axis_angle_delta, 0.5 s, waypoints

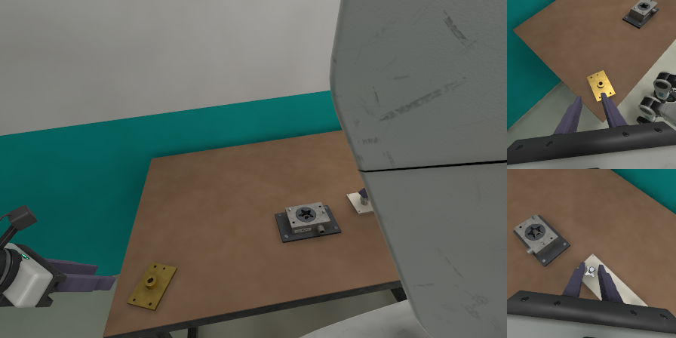R 543 -270 65, 43 26 -86, 52 -85 0, 32. L 440 406 117, 36 -35 -86, -69 -72 0, 46. Base. Camera 76 136 586, 78 -15 -61, -24 -97 -8

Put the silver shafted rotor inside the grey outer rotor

right position: 0.0 0.0 -0.2; rotation: -0.02 0.73 -0.69 0.7; gripper: 0.0
left position: 0.0 0.0 0.0; rotation: -0.25 -0.12 -0.96 0.6
base: -0.1 0.0 0.0
